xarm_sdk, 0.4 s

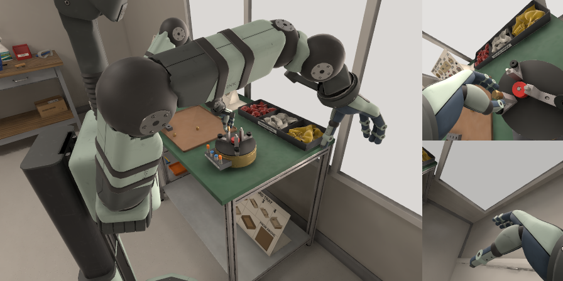R 525 -250 458, 0 0 -100, 100 0 0, 81, tips 13 -10 103, 18 89 104, 3 89 105, -11 90 102. L 451 375 157, 0 -1 -100, -66 -75 1, 24, tips 13 -21 104, 20 -58 105, 5 -58 105, -9 -34 55. Base. Camera 181 -625 762, 16 83 -54, 97 -23 -7
right.set_servo_cartesian([525.0, -249.6, 457.9, -179.9, 0.0, 90.0])
right.set_gripper_position(850)
right.move_thumb(12.5, -10.3, 103.3)
right.move_index(17.7, 89.0, 104.3)
right.move_middle(3.3, 89.5, 105.3)
right.move_ring(-10.5, 89.9, 102.2)
left.set_servo_cartesian([450.8, 374.8, 157.0, 179.6, -0.2, -41.6])
left.set_gripper_position(253)
left.move_thumb(12.7, -21.1, 104.3)
left.move_index(20.3, -57.6, 105.3)
left.move_middle(4.9, -57.8, 105.3)
left.move_ring(-8.8, -33.9, 55.2)
base.move(0.0, 0.0, 0.0)

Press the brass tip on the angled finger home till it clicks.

right.set_servo_cartesian([524.7, -249.7, 457.9, -179.9, 0.1, 90.0])
left.set_servo_cartesian([454.3, 378.3, 173.7, 179.7, 0.5, -41.6])
left.set_gripper_position(256)
left.move_thumb(12.9, -21.2, 104.3)
left.move_index(20.3, -57.9, 105.3)
left.move_middle(4.9, -57.9, 105.4)
left.move_ring(-8.9, -33.9, 55.3)
base.move(-0.1, 0.1, 0.0)
